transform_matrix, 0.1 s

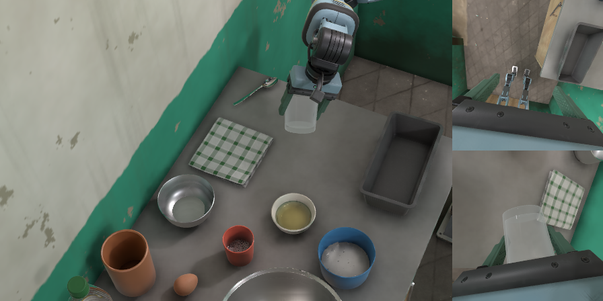R 498 -503 101, 25 -25 -93, 47 -81 35, 76. L 431 -34 280, 0 0 -100, 0 -100 0, 110. Camera 1504 -47 1501, -48 -33 -81, -46 88 -8
right matrix: 0.844 0.474 0.252 0.498 0.530 -0.809 -0.252 -0.503 0.085 0.347 -0.934 0.101; gripper: 0.076
left matrix: 1.000 0.001 0.000 0.431 0.001 -1.000 0.001 -0.034 0.000 -0.001 -1.000 0.280; gripper: 0.110

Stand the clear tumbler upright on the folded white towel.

right matrix: 0.780 0.581 0.232 0.507 0.626 -0.713 -0.318 -0.515 -0.020 0.393 -0.919 0.103; gripper: 0.066
left matrix: 1.000 0.001 0.000 0.431 0.001 -1.000 0.001 -0.033 0.000 -0.001 -1.000 0.279
